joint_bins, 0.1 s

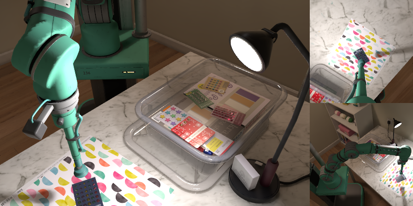R joints -3 39 7 64 -24 84 -21, 728 37 101, 0 0 -100, 0 -100 0, 40. Torso joints 418. Camera 1121 202 636, -76 1 -65, 2 100 -1

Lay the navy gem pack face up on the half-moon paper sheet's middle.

done
